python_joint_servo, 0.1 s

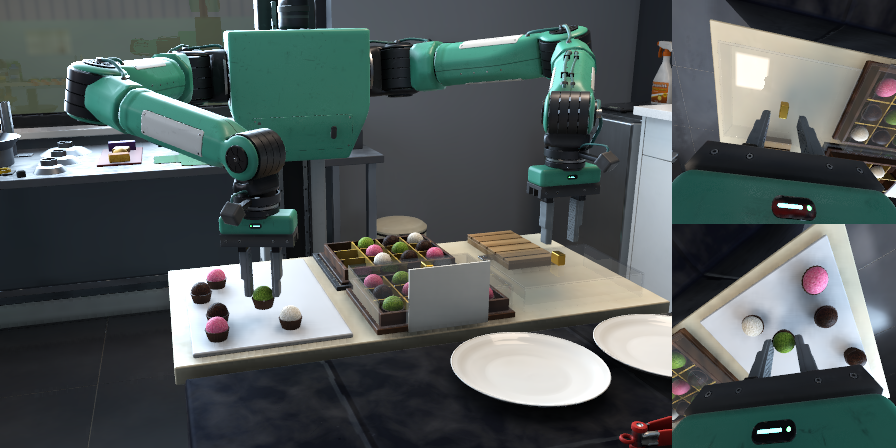R joints 91 25 -104 72 -85 77 -117, 713 -157 820, 0 1 -100, -29 -96 -1, 32. L joints 100 46 -112 80 99 -77 34, 682 358 854, 0 0 -100, 5 -100 0, 40. Torso joints 543. Base. Camera 1707 -236 1205, -94 19 -28, 20 98 -2
right.servo_j([1.595, 0.442, -1.809, 1.250, -1.477, 1.351, -2.047])
right.gripper.move(0.032)
left.servo_j([1.745, 0.811, -1.950, 1.393, 1.737, -1.337, 0.592])
left.gripper.move(0.040)
torso.move(0.543)
base.move(0.000, 0.000, 0.000)

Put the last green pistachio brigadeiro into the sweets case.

right.servo_j([1.618, 0.428, -1.803, 1.352, -1.482, 1.364, -1.934])
right.gripper.move(0.030)
left.servo_j([1.745, 0.811, -1.950, 1.392, 1.737, -1.337, 0.591])
